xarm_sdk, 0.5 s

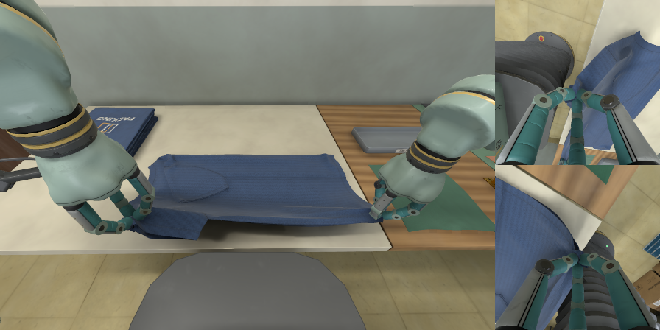R 331 -295 917, -1 0 -100, -100 0 1, 3, tips 0 -7 147, 7 7 147, -9 6 147. L 265 188 1014, 0 0 -100, 69 72 0, 2, tips 0 6 147, 8 -7 147, -8 -6 147. Base. Head 0 45. Camera 106 -1 1285, 71 0 -71, 0 -100 0
right.set_servo_cartesian([330.9, -294.9, 917.0, 179.5, 0.2, -90.2])
right.set_gripper_position(17)
right.move_thumb(0.0, -7.4, 147.1)
right.move_index(7.2, 6.8, 147.3)
right.move_middle(-9.1, 6.1, 146.6)
left.set_servo_cartesian([264.9, 187.6, 1013.9, 179.9, 0.1, 136.2])
left.set_gripper_position(12)
left.move_thumb(0.0, 6.1, 146.5)
left.move_index(8.5, -6.5, 146.6)
left.move_middle(-8.1, -5.9, 146.6)
base.move(0.0, 0.0, 0.0)
head.move(0.0, 44.9)

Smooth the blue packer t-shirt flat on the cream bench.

right.set_servo_cartesian([341.4, -295.1, 901.8, 176.7, 0.1, -90.2])
right.set_gripper_position(189)
right.move_thumb(0.0, 19.7, 129.1)
right.move_index(-22.7, -13.2, 120.3)
right.move_middle(22.0, -12.7, 120.2)
left.set_servo_cartesian([298.4, 187.6, 1007.5, 180.9, -1.1, 136.6])
left.set_gripper_position(184)
left.move_thumb(0.0, -19.2, 128.8)
left.move_index(-21.4, 12.5, 120.7)
left.move_middle(22.7, 12.9, 119.9)
head.move(-0.2, 44.9)
